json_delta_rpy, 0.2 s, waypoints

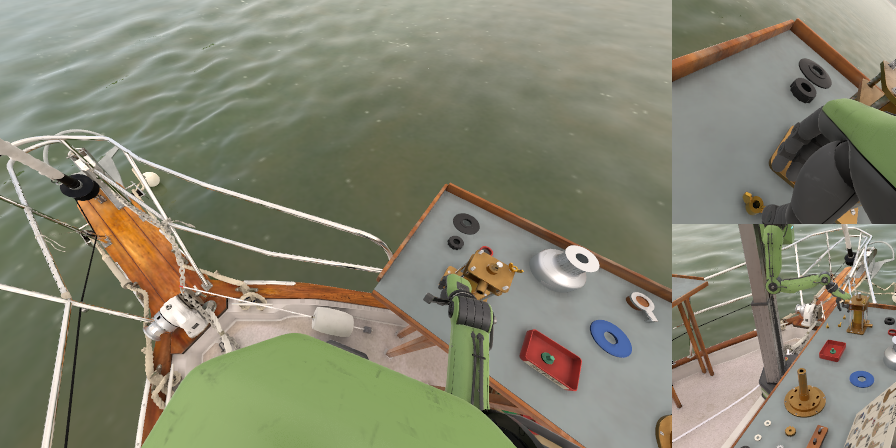R 420 -219 64, 0 0 -100, 98 -19 0, 31, tips 15 24 124, 24 70 125, 6 70 125, -10 40 66. Base. Camera 116 24 772, 52 19 -83, 34 -94 0

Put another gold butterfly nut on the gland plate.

{"arm": {"position": {"x": 0.6, "y": 1.1, "z": -17.1}, "rotation": {"roll": 0.0, "pitch": 0.0, "yaw": 0.5}, "thumb": {"thumb_x": 0.1, "thumb_y": -0.2, "thumb_z": 0.0}, "index": {"index_x": 0.0, "index_y": 0.1, "index_z": 0.1}, "ring": {"ring_x": 0.0, "ring_y": -0.1, "ring_z": -0.6}}, "base": {"forward": -0.1, "left": 0.0, "turn_left": 0.0}}
